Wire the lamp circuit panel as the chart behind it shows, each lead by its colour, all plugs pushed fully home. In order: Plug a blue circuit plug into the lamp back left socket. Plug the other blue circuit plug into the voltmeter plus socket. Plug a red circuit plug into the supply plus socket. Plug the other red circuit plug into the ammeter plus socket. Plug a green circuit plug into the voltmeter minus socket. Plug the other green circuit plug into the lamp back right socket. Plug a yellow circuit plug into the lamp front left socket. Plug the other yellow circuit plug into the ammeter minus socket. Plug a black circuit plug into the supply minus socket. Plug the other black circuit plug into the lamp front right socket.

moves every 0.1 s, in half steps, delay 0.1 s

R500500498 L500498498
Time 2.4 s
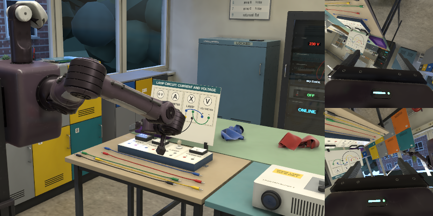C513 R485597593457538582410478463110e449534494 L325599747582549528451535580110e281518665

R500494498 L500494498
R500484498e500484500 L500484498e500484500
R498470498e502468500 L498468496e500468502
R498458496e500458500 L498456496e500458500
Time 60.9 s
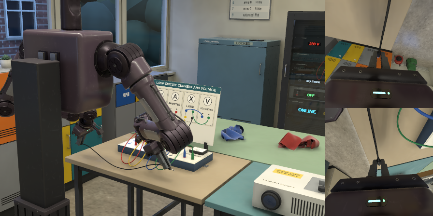C513 R507647634547588491556478580011e511591556 L399648709472586543444522420011e333588652

R496426550542502499500 L551424510523494456500
R499442562542506497500 L560440520523490456500
R503454566544506497500 L564454525523490454500
R505464568544506499500 L566464529519490454500e504492522
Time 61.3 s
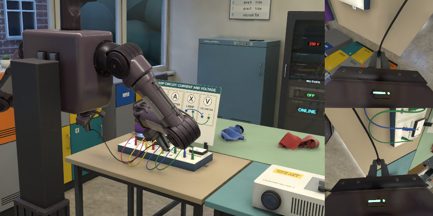C513 R506632646547586520558453567011e516586554 L411632711498582557461552424011e327583651

R507470570544508503500 L571470531514490453500e520518496
R507476570543508509500 L575478532510490451500e534544467
R507482572543508513500 L575482536504490450500e546556448
R508488574543508517500 L573488537498490450500e561564437
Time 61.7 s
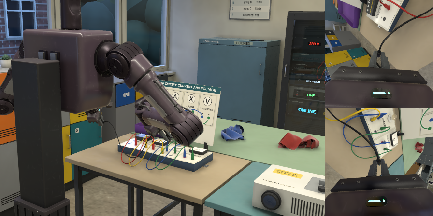C513 R508626662546577544563437544011e519584557 L427626720522573565490568428011e330586652

R510492573542508521500 L571494539494490450500e576560440
R511500567538510527500 L569502537488490451500
R511508563536512531500 L567508535482492453500
R510516557533512536500 L561516531477490456500
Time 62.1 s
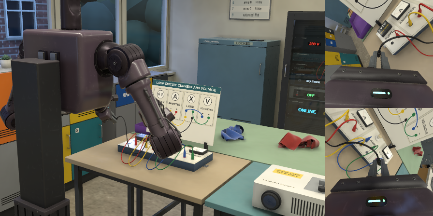C513 R510625679537568563577440519011e502596555 L443625728542564564521561424011e346598640

R508522550529512540500 L554524528473490458500
R507532540525512542500 L544532521471490462500
R504540532521512544500 L535538515469488464500
R502546520518512547500 L525544508466488469500
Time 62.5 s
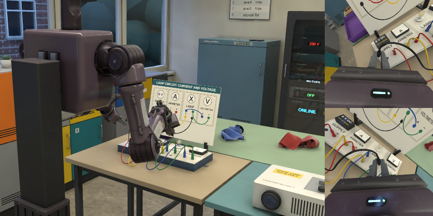C513 R512631690524563574593464500011e484603560 L454631735557561555543534417011e364604636

R499550510513512545500 L516546503466490473500
R498546504509510537500 L508544499470492476500
R498540500506508530500 L504540496477492484500
R498534500503504516500 L500532496487496493500
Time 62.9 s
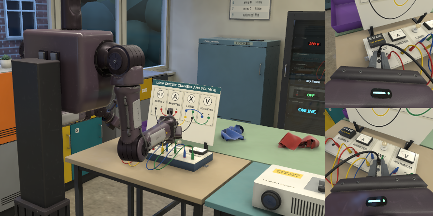C513 R512641693511561578599495490011e474605565 L458642736565561545554504416011e375605636

R498528498 L500526496
R498514498500500500500 L500514498
L500504498
hold
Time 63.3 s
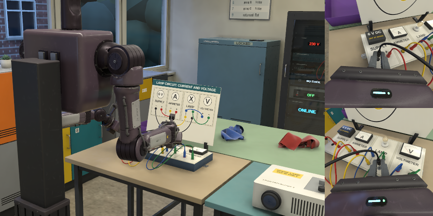C513 R512646693509561579599500488011e473605567 L458646736566561543555500416011e376605637

R500498498
hold
R500502498 L498500498
R498512496 L498510498
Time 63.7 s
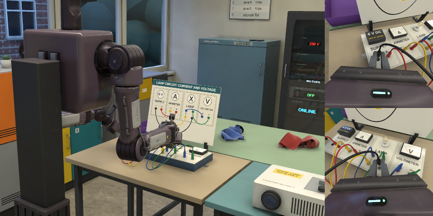C513 R512646693509561579599500488011e473605567 L458647736566561543555500416011e376605637

R498520494 L498520498
R498522494 L498520498
R498520496 L500518498
R500520496 L500520498
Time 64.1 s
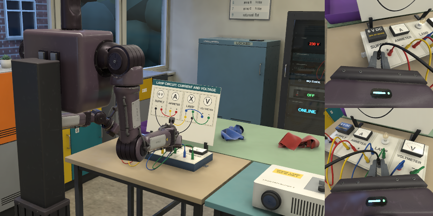C513 R512651693509561579599500489011e473605567 L458651736566561543555500416011e376605637

R500518498 L498520498
R500520496 L496522496
R500528494 L496528496
R499528492 L492528495
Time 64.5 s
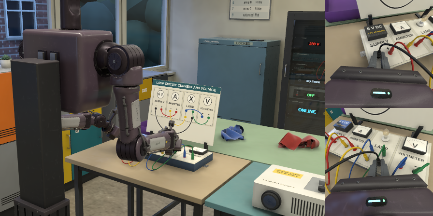C513 R512654692509560580599500489011e474605567 L458654736567560544554501416011e376604638

R499532490 L492532495
R499532492
R500532494 L496532496
R500526498 L498530498
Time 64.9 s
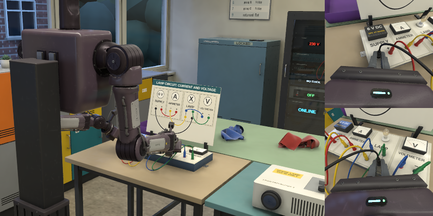C513 R512655692510557581599499489011e474605567 L458654736568558545554501416011e376604638

R500520500 L500524500
R500508500 L498512498
R500500498 L498508498
hold
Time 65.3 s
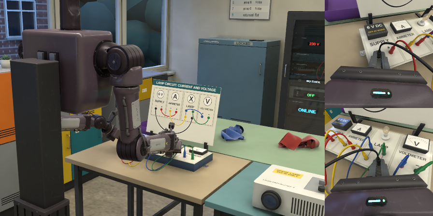C513 R512656693509560579599500489011e474605568 L458655736567560544554500416011e376604638

L498506498498498502500
hold
hold
L500498498500500500500
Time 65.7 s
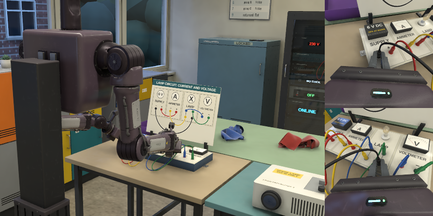C513 R512656693509560579599500489011e474605568 L458655736567560544555500416011e376604638

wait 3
R500500498500500500510 L500498498500500500510
R500500498500500500508 L500498498500500500508
hold
hold
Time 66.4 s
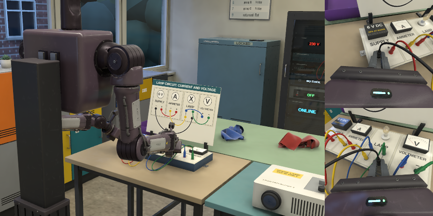C513 R512656693509560579599500489011e474605567 L458655736567560544555500416011e376604638

hold
hold
R498496498 L498498498
R497486490498500500500 L489488493498500502500
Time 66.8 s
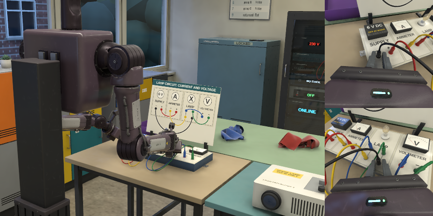C513 R512657692509561579599500488019e474605567 L458655736567560544555500416019e376604638

R496476478 L479476486
R495464464498500500500 L470464478498500502500
R495454454 L464454475498500502500
R494446444498500500500 L454446473498500502500
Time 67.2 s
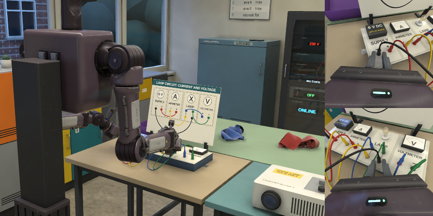C513 R511653689509562578599500488019e473605563 L455652734566562543555500416019e373605634

R495444438496500500509 L446444470498500502509
R497446434496500500500 L440444471498500504500
R495448432496500500522 L438446471498500504522
R495448430 L438448473
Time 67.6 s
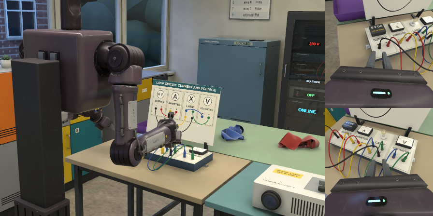C513 R510640675509564577599499488019e470604551 L442638727564564542555500417019e366604628

R497450430498500502527 L438452475498502502527
R497458438496500502500 L444458476e482496495
R498468450 L454466479498500500505
R499476464e493494485 L467474486498500500500
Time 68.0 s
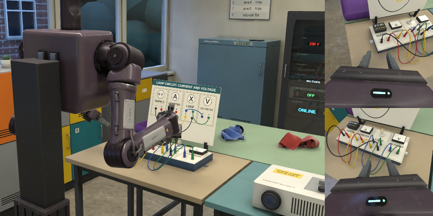C513 R509629660509566575599500488046e467601541 L429628722563566542555501416046e360603624

R498484474 L477482490
R499490486 L488492495
hold
L500498498
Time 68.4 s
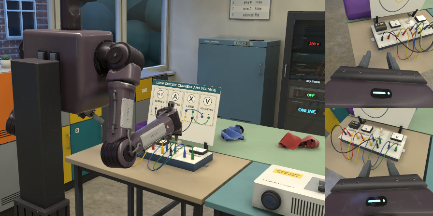C513 R509625654509566575599500488046e465599538 L424624720563566541555500416046e358603624

hold
hold
R498500498
hold
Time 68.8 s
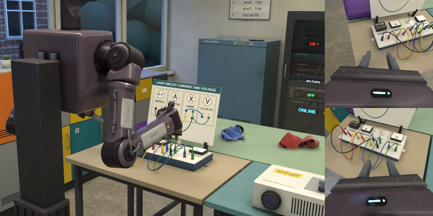C513 R509625654509566575599500488046e466600538 L424624720563566541555500416046e358603624

hold
hold
hold
hold
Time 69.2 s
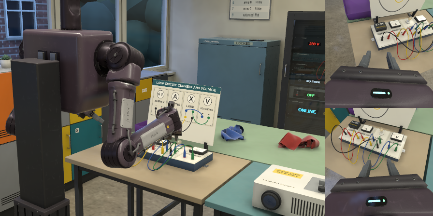C513 R509625654509566575599500488046e466599538 L424624720563566541555500416046e358603624

hold
hold
hold
hold
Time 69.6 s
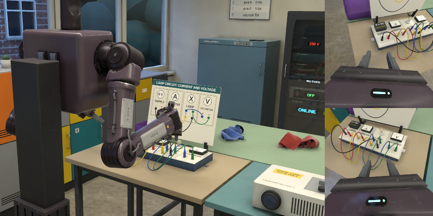C513 R509625654509566575599500488046e465599538 L424624720563566541555500416046e358603624

done
